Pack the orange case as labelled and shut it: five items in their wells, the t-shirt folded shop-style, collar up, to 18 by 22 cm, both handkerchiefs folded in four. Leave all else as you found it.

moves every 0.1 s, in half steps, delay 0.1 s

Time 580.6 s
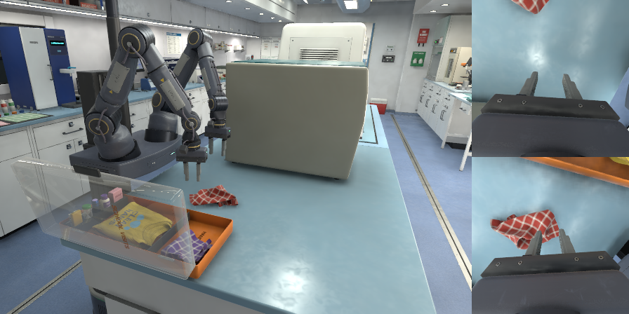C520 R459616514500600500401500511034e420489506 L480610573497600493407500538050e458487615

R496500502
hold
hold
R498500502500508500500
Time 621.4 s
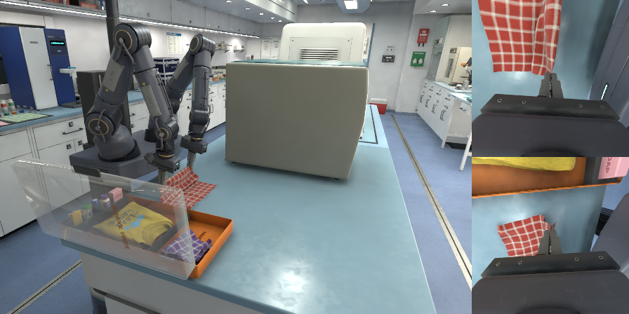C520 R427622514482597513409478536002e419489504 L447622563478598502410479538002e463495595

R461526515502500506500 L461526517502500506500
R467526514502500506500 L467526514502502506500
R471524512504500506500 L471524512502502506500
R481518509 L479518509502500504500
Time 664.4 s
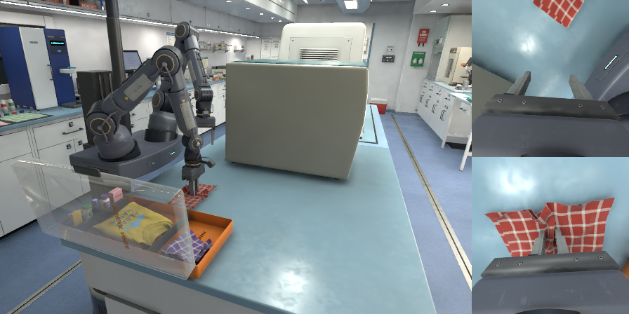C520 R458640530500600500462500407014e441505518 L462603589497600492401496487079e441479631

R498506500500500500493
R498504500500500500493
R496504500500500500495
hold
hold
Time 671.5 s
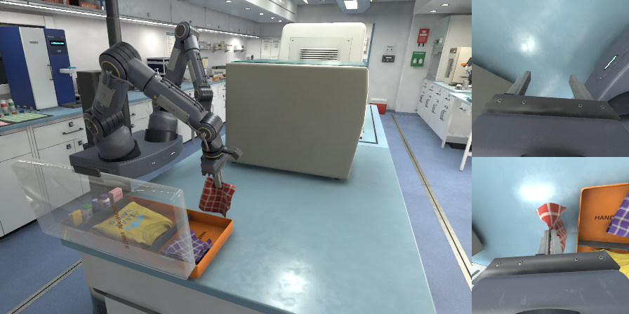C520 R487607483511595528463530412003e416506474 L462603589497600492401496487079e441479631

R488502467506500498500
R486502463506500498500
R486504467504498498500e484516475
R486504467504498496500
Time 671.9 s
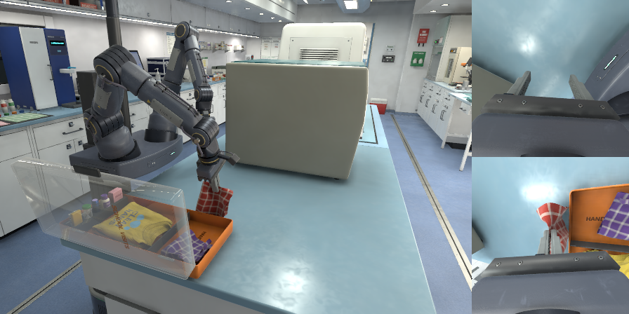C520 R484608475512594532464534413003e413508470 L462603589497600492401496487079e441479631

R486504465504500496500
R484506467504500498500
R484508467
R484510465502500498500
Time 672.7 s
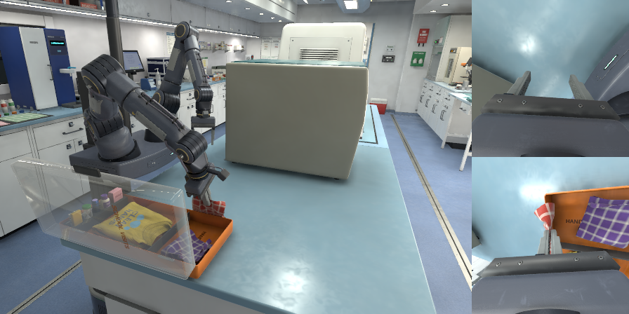C520 R478613459514592537465539415003e409515462 L462603589497600492401496487079e441479631

R486520471
R486522473498500500500
R488524473
R488526475498502500500
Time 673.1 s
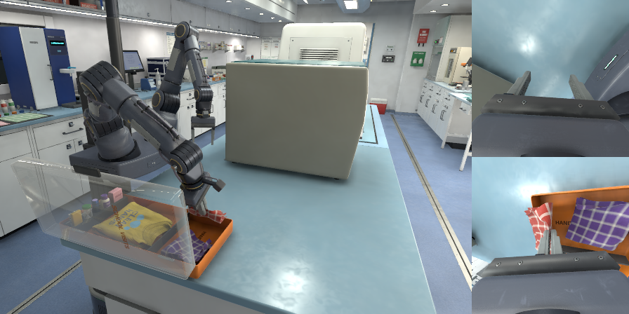C520 R475619453514592536465539415003e409519459 L462603589497600492401496487079e441479631

R488526475496502500500
R488528475496500502500
R487528477494500502500
R491524481494500502500
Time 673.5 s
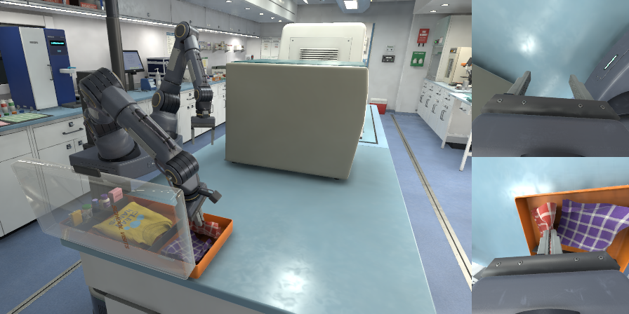C520 R473625447513594532464535413003e409523457 L462603589497600492401496487079e441479631

R493522486496500502500
R493518489496500502500
R495510492
R498502496
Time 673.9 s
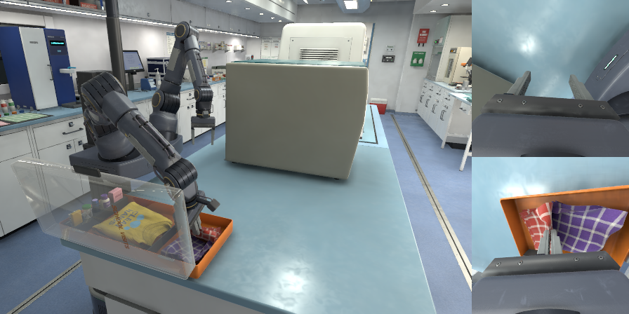C520 R472628445512594530464533413003e410525457 L462603589497600492401496487079e441479631

R498500500
hold
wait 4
R500496502
hold
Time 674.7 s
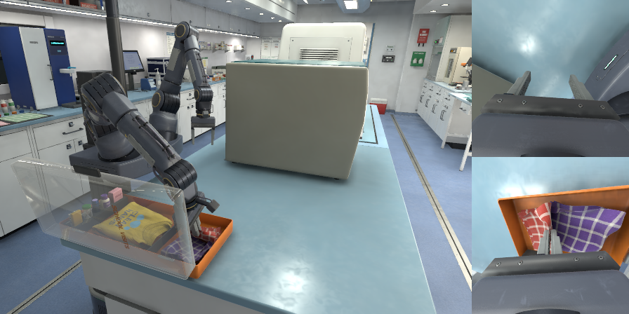C520 R472629445512594530464533413003e410525457 L462603589497600492401496487079e441479631

R500498502
hold
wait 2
R496504498504500498500
R492512493508500497500
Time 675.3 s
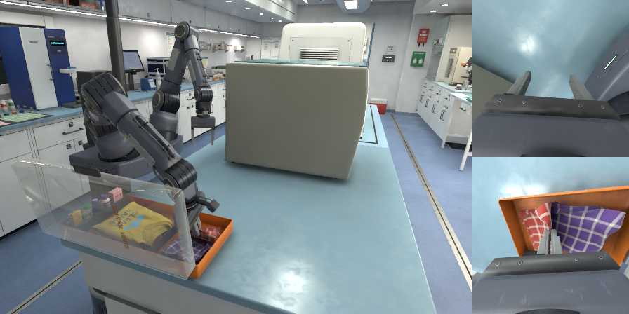C520 R472629445513594531464534413003e410526456 L462603589497600492401496487079e441479631

R491516491510500495500
R493514491510500495500
R496508496
hold
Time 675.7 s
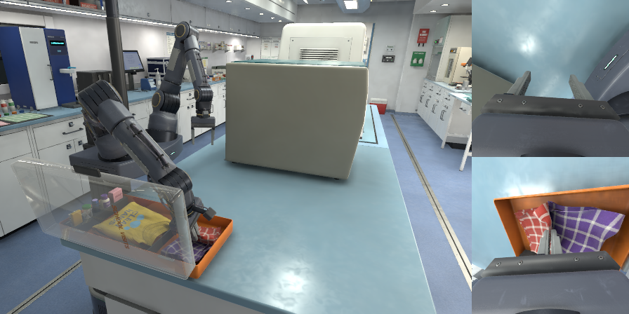C520 R471632443515591538465541415003e408531453 L462603589497600492401496487079e441479631

R498498502
hold
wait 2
R498498500500500500519
hold
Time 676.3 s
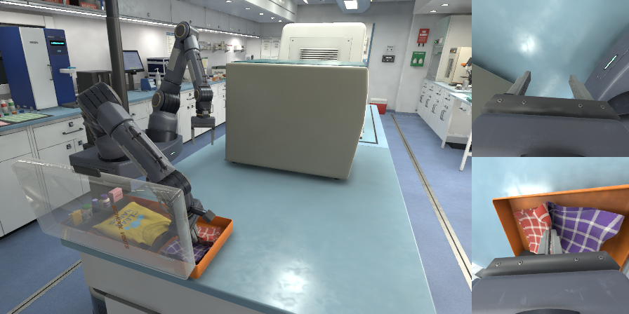C520 R471632443515591537465540415003e408531453 L462603589497600492401496487079e441479631

hold
hold
R500498502
hold
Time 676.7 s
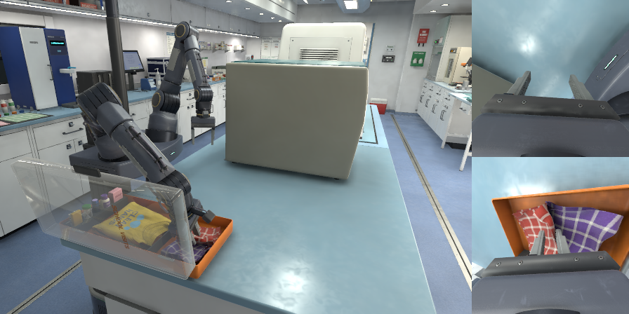C520 R471632442515591538465541415022e408531453 L462603589497600492401496487079e441479631

R498490496
R495482492
R493476488498500502500
R491472485494500504500
R493466486488500505500
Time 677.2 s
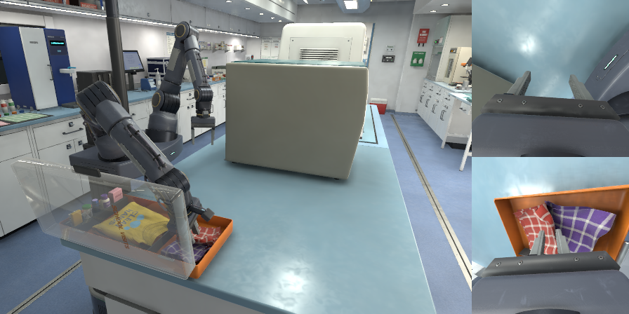C520 R469628439514592536465538415022e407528454 L462603589497600492401496487079e441479631

R493462489484500505500
R494452496480500507500
R492448503479500509500
R495448510481500509500
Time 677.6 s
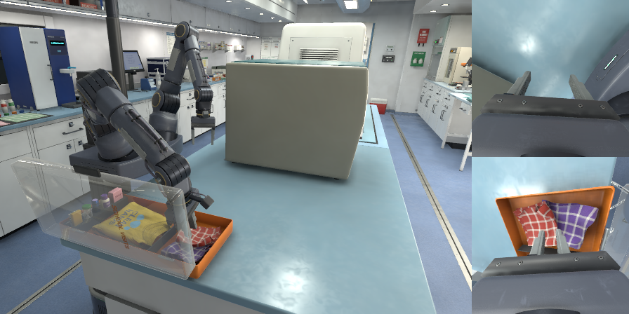C520 R468620438510596524463526411022e407517459 L462603589497600492401496487079e441479631

R495454514484500507500
R495462512488500505500
R495474510494500504500
R496486506
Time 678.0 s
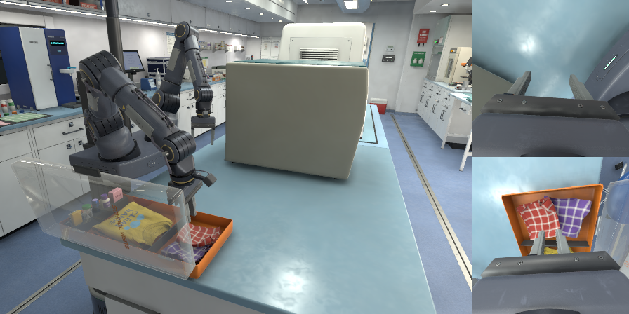C520 R468611440506599514462515409022e407509465 L462603589497600492401496487079e441479631

hold
hold
R502504506498500500497
R503512510496500500490
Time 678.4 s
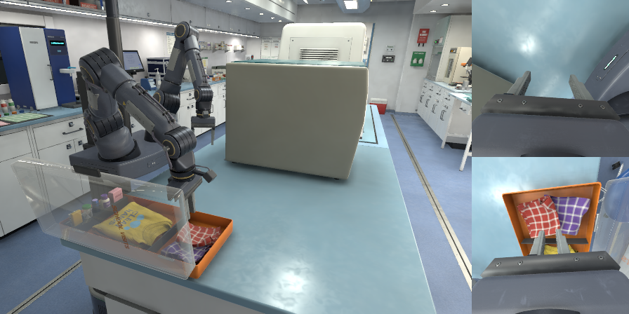C520 R467610440505599513462514408022e407509465 L462603589497600492401496487079e441479631

R505520514496500502500
R507524516494500502496
R509528515492500501500
R507530512494500504500
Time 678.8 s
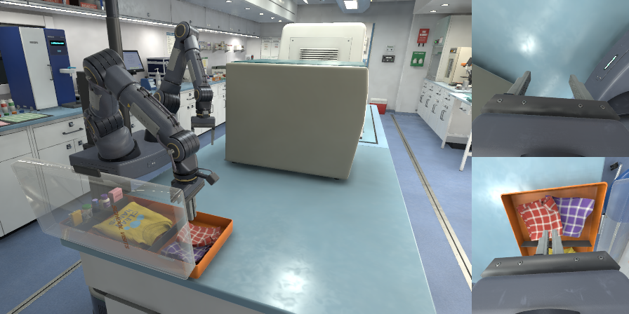C520 R469616443504600508462509408006e411510466 L462603589497600492401496487079e441479631

R505530510496500502500
R506530506
R508530507
R510530503500500500504
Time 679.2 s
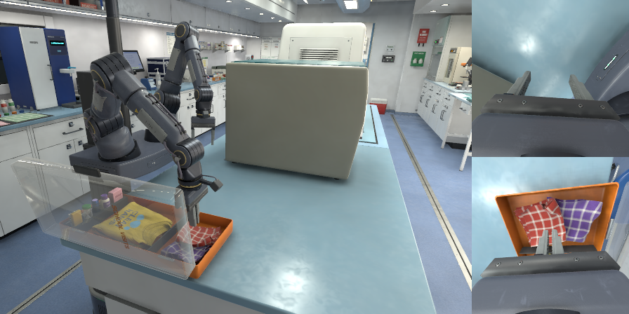C520 R471622445503600507462507408006e415514466 L462603589497600492401496487079e441479631

R512526497500500500504
R515522491498500500504
R515518483498500500504
R515514479500500500497
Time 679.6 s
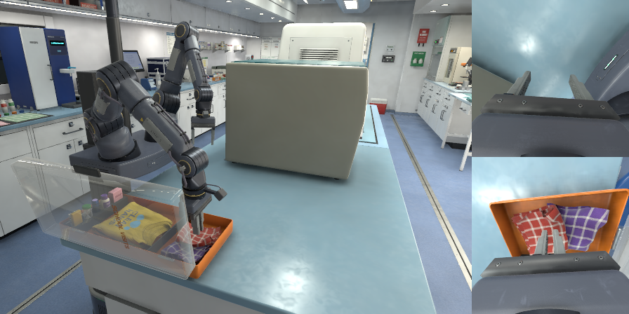C520 R474628443503600506462507408010e418519465 L462603589497600492401496487079e441479631

R514514477
R513518479
R511520485
R509518489
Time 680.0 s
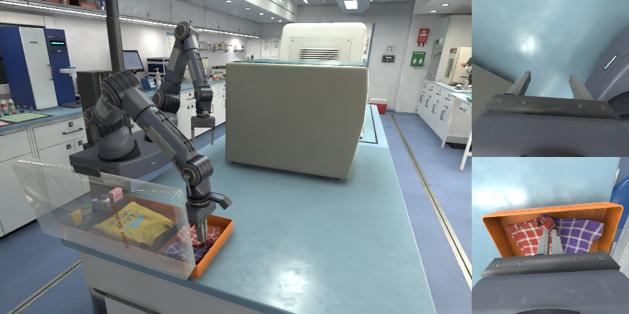C520 R477632438502600507462507408005e421526463 L462603589497600492401496487079e441479631

R505514492
R502510496500500500497
hold
R498500500500500498507
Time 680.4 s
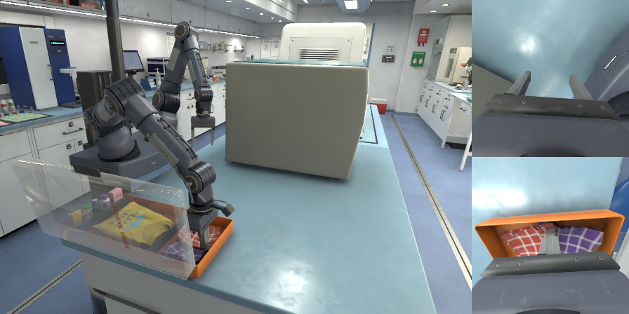C520 R478635437502600507462507408000e422528462 L462603589497600492401496487079e441479631

R498498500
R498498502498500500500
hold
R500498502
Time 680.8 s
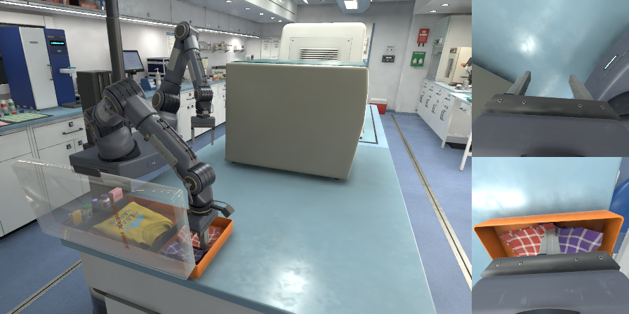C520 R478635437503600506462507408004e422528462 L462603589497600492401496487079e441479631

hold
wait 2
R498500502
R498502502
R498504502
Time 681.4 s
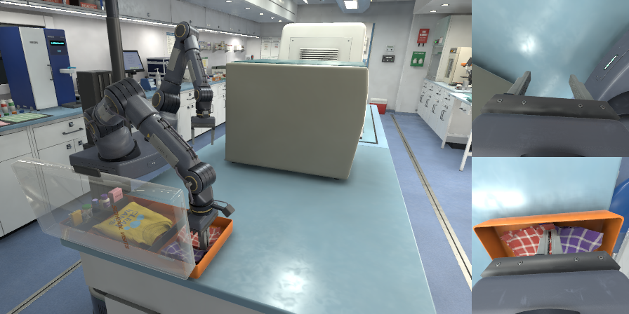C520 R478635437503600506462507408004e422528462 L462603589497600492401496487079e441479631

R500506502
R500506502
hold
R498502502
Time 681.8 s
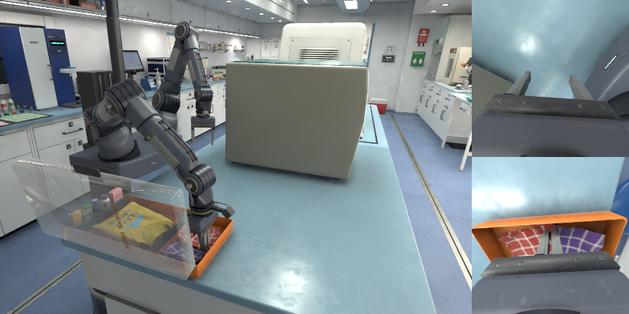C520 R479637437503600506462507408004e423529462 L462603589497600492401496487079e441479631

hold
R498502502
hold
hold
hold
hold
hold
hold
hold
R498500502
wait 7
R498482502
R498462502502498500506
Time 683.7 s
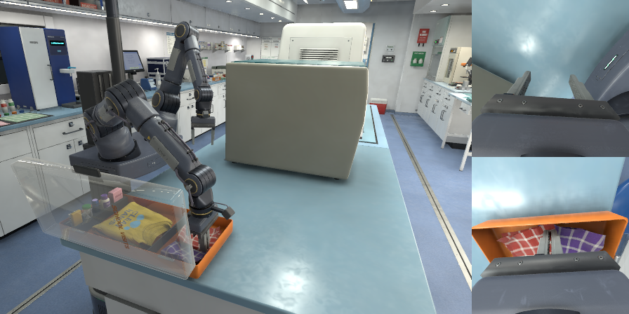C520 R478637437503600506462507408004e422529462 L462603589497600492401496487079e441479631

R500438504
R498426506500496500520
R491420515500492500500
R484424525502490498534
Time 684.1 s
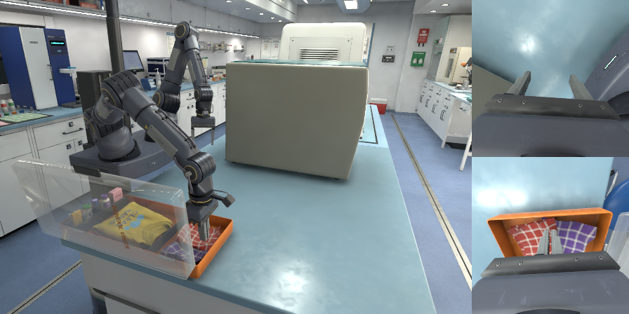C520 R478621438503600507465507406018e418519465 L462603589497600492401496487079e441479631

R484426533502490498500
R482432537502488500526
R481430539502484498500
R479430541502482496527
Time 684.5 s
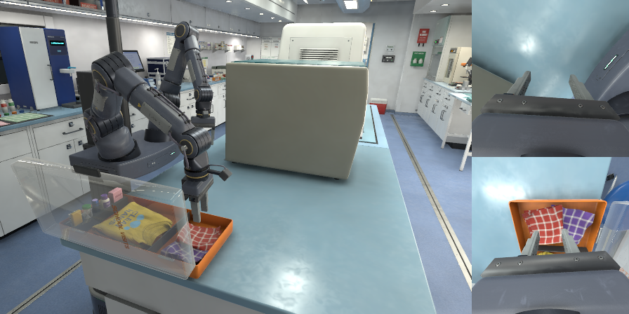C520 R474606445504600509475509404059e411507469 L462603589497600492401496487079e441479631

R479434543504480496500
R481436545504478496520
R481446541504480496500
R483454539502484498507
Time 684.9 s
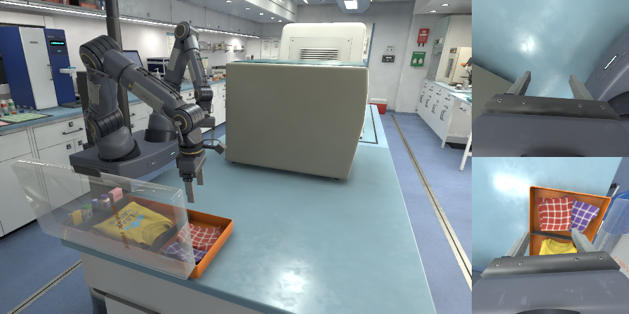C520 R470593454505599512490512401093e402498473 L462603589497600492401496487079e441479631

R486468529502488498500
R491478521502492498500
R493488510502496500500
hold
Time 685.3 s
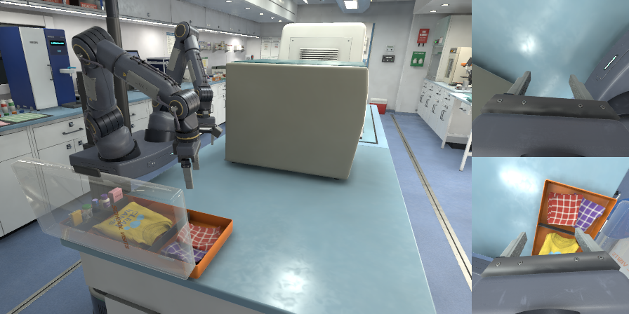C520 R468588459505599513496513401100e399495475 L462603589497600492401496487079e441479631

R500498502
hold
R498496502
R494484500500492496500
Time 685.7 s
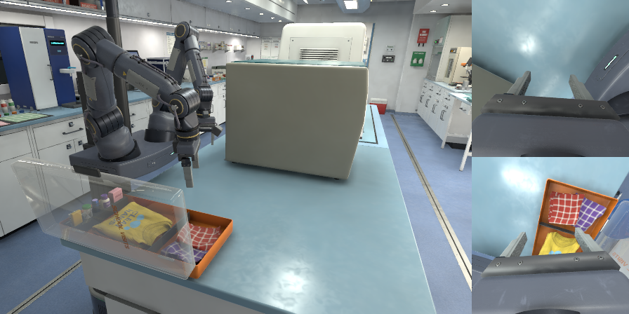C520 R468587459505599514497514401100e399495475 L462603589497600492401496487079e441479631

R490470499502484494504
R486456497505474492500
R486446495505468490506
R485442491505466488500
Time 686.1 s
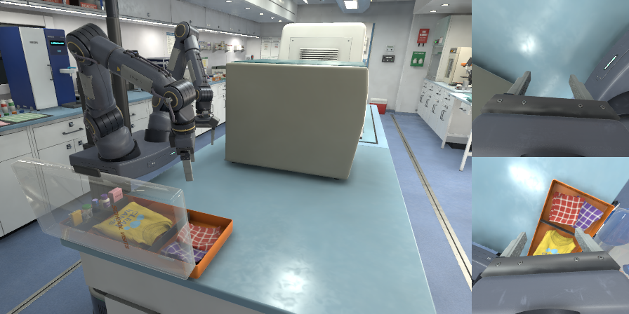C520 R466579458508598517515516402105e394493476 L462603589497600492401496487079e441479631

R483446491507468488503
R481448489507466488500
R481452487505466488500
R483456485505466488500
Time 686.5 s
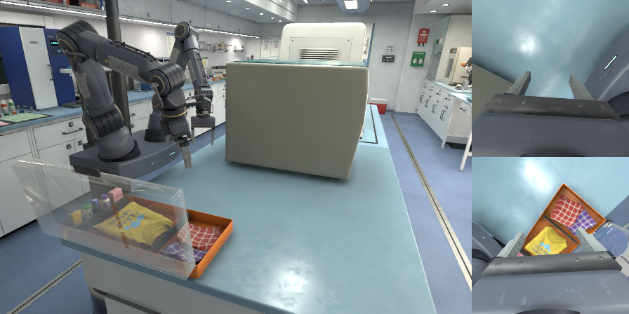C520 R462568455511596524541517410108e388491476 L462603589497600492401496487079e441479631

R483458485505468488500
R483460485507470486500
R481462483509470483500
R481464479509470481500
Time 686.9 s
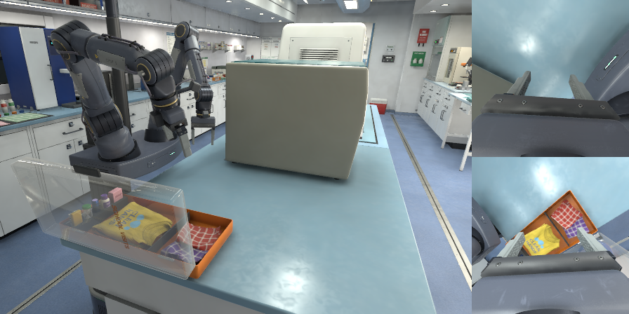C520 R459559451515593532563516424108e385492475 L462603589497600492401496487079e441479631

R479466477509472481500
R480466475509472481500
R480468475509472481500
R480470473509470481500
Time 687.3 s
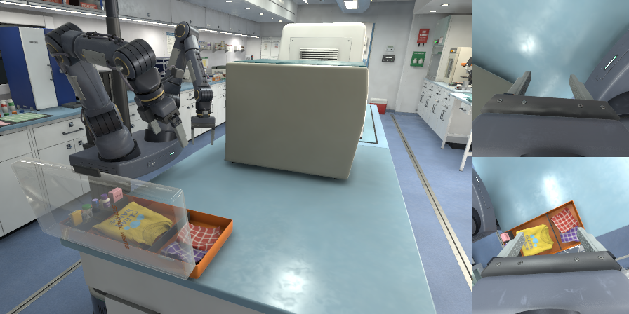C520 R455552445521588543580510440108e383495471 L462603589497600492401496487079e441479631

R478472470507472480500
R480478473507476482500
R481482477507480486500
R487488483505484490500
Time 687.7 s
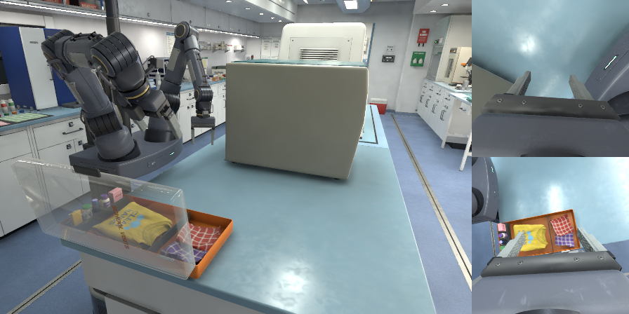C520 R451547439523583552590502457108e384500466 L462603589497600492401496487079e441479631

R491490489503488492500
R494494496502494496500
hold
hold
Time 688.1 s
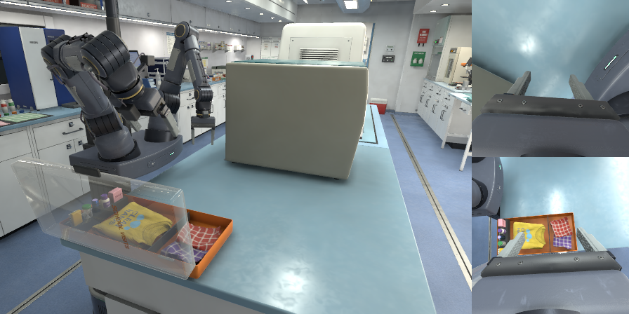C520 R450546437523581554593500462108e384502464 L462603589497600492401496487079e441479631

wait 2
B498498500
B496495500
B495494500
B496496500
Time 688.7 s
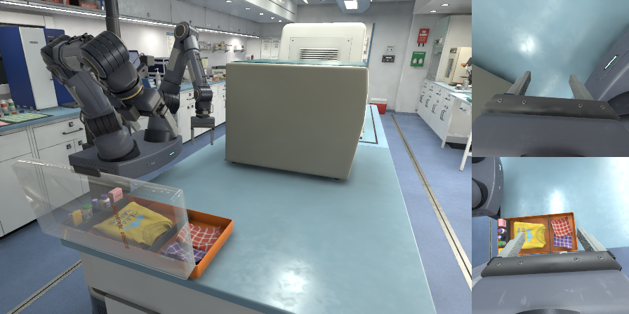C520 R448546436522581554592500462108e382502463 L460603588497600492401496487079e439479630

hold
B499499500
hold
hold
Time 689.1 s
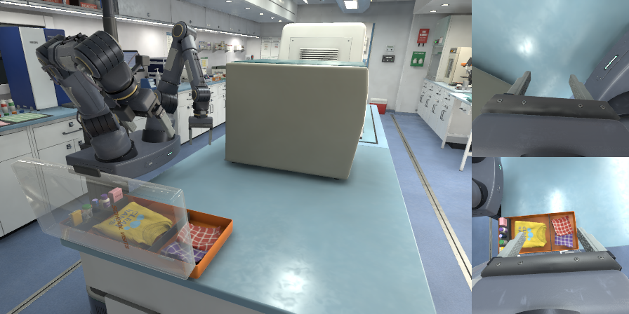C520 R447546436522581554592500462108e382502463 L459603587497600492401496487079e438479629

B499499500
hold
B498499500
B498498500
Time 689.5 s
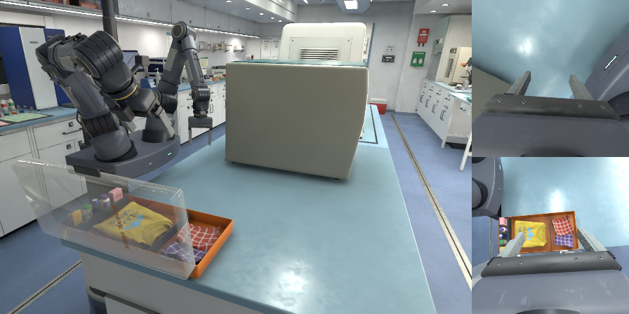C520 R446546436523581554592500462108e381502463 L459603587497600492401496487079e437479629

hold
R498498502 B498498500
B498498500
B497497500
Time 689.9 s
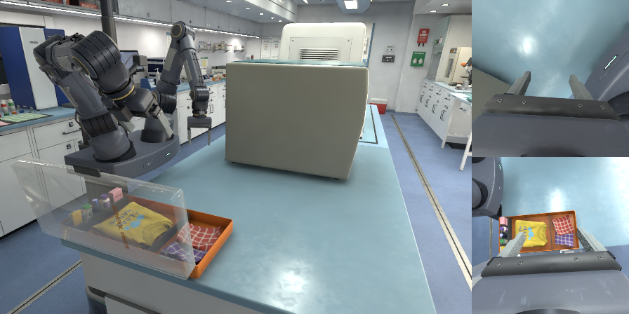C520 R445546435522581554592500462108e380502462 L458603587497600492401496487079e436479629

B497497500
B497497500
B497497500
B497497500
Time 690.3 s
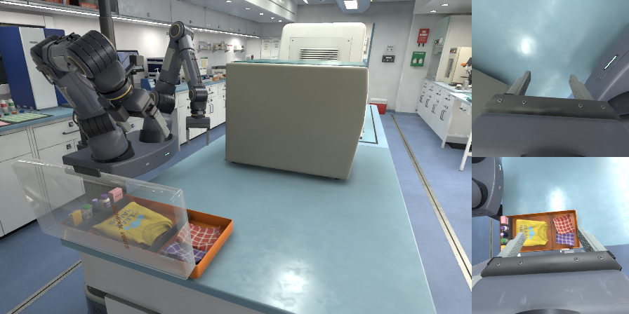C520 R444546434523581554592500462108e378502461 L456603586497600492401496487079e435479628

B497497500
B497496500
B497496500
B496496500
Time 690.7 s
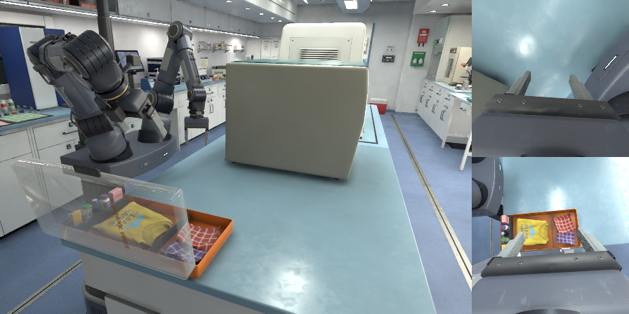C520 R442546433523581554592500462108e376502460 L454603585497600492401496487079e433479627

B496496500
B496496500
B497496500
B497496500
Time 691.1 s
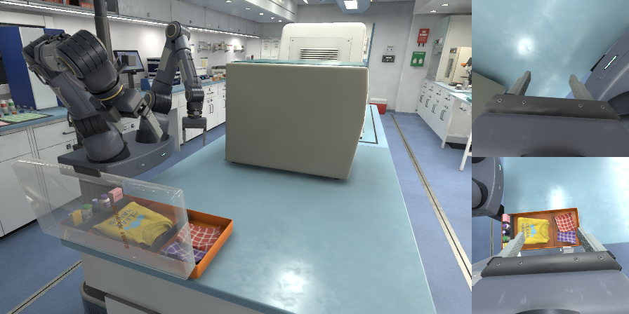C520 R439546433523581554592500462108e374502459 L452603584497600492401496487079e431479626

B496496500
B496497500
B496496500
B496496500
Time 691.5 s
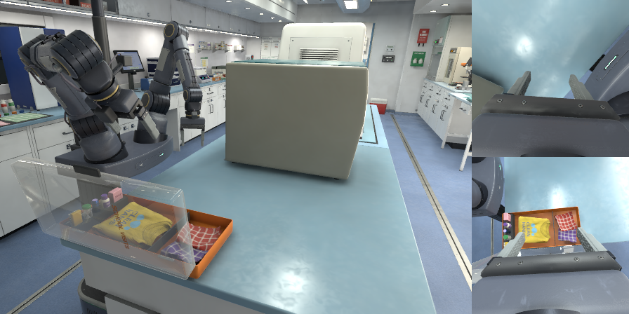C520 R437546432523581554592500462108e372502458 L450603583497600492401496487079e428479625

B496496500
B497497500
B497497500
B497496500
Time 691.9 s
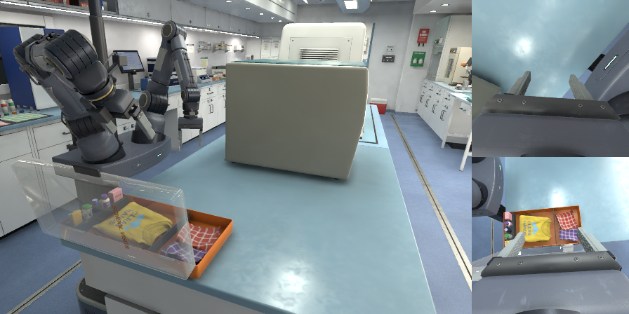C520 R435546431523581554592500462108e370502458 L448603582497600492401496487079e427479624

B497496500
B497497500
B497497500
B497497500
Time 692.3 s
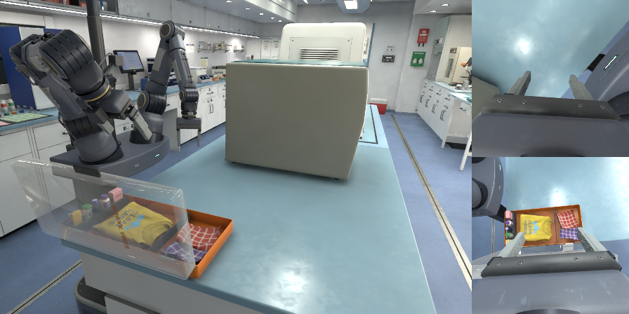C520 R434546430523581554592500462108e368502457 L446603581497600492401496487079e425479623

B497497500
hold
B498498500
B498498500
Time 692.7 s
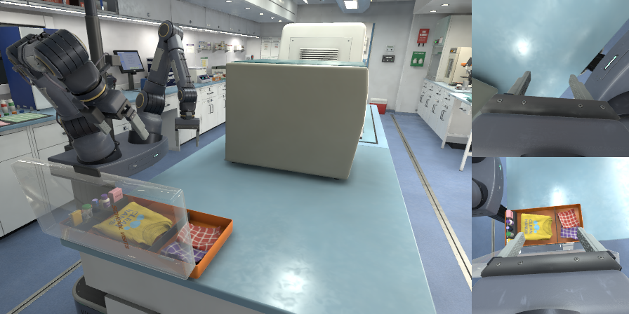C520 R432546429523581554592500462108e367502456 L445603581497600492401496487079e423479623

B498498500
hold
B499499500
hold
